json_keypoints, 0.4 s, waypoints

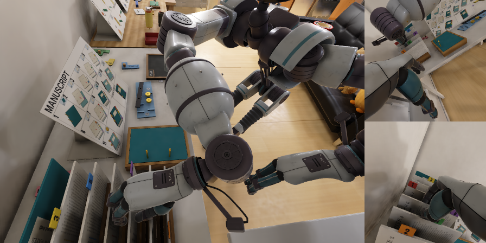R 846 374 179, 43 -3 -90, 81 -41 41, 15, tips 21 40 153, 30 76 155, 6 76 155. L 475 479 157, 0 0 -100, -92 39 0, 119, tips 22 14 152, 30 -130 154, 6 -130 154. Base. Camera 820 481 614, -37 -52 -77, -86 50 8
{"right": {"points": [794.1, 377.8, 287.1, 831.9, 381.3, 171.9, 860.5, 366.8, 186.2], "thumb": [21.0, 40.3, 153.2], "index": [29.7, 75.9, 154.6], "middle": [5.9, 75.8, 154.8]}, "left": {"points": [474.6, 478.8, 276.6, 410.9, 505.9, 156.4, 539.0, 451.9, 156.8], "thumb": [21.5, 13.6, 151.9], "index": [29.9, -129.6, 153.6], "middle": [5.8, -130.1, 154.5]}, "base": [0.0, 0.0, 0.000]}

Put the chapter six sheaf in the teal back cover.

{"right": {"points": [793.9, 376.9, 287.0, 837.9, 378.0, 175.0, 854.3, 369.8, 183.1], "thumb": [21.1, 48.0, 153.3], "index": [29.7, 67.1, 154.8], "middle": [5.9, 66.4, 154.9]}, "left": {"points": [474.7, 478.3, 276.7, 411.1, 505.3, 156.6, 539.2, 451.5, 156.9]}, "base": [0.2, -0.3, 0.000]}
